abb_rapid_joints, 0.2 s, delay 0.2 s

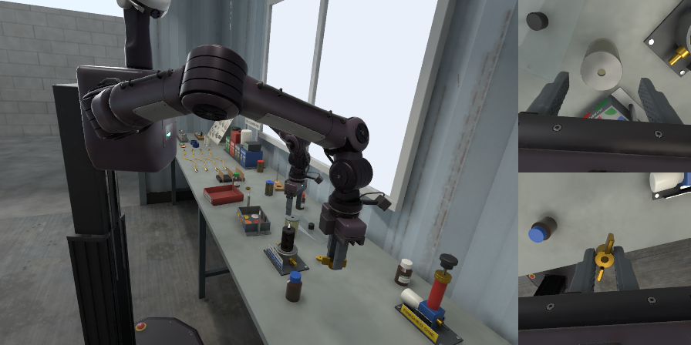R joints 112 38 -131 74 -69 23 -66, 579 -324 243, 0 0 -100, 19 -98 0, 20. L joints 95 21 -124 70 -61 14 107, 577 163 132, 1 0 -100, -57 -82 0, 80. Torso joints 829. Base. Camera 356 -852 626, 7 94 -32, 100 -4 7
T_ROB_R: MoveAbsJ [112.2,38.4,-130.6,74.5,-68.5,23.1,-66.5], vmax, fine, tool0;
T_ROB_R: g_MoveTo 19.9;
T_ROB_L: MoveAbsJ [95.0,20.5,-123.6,70.0,-60.7,14.3,107.0], vmax, fine, tool0;
T_ROB_L: g_MoveTo 79.8;
Set_torso [829.4];
Set_base [0.0,0.0,0.0];

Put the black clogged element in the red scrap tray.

T_ROB_R: MoveAbsJ [112.1,38.3,-130.6,74.3,-68.5,23.2,-66.6], vmax, fine, tool0;
T_ROB_R: g_MoveTo 1.4;
T_ROB_L: MoveAbsJ [99.0,15.9,-117.2,75.0,-67.9,14.1,115.0], vmax, fine, tool0;
T_ROB_L: g_MoveTo 67.7;
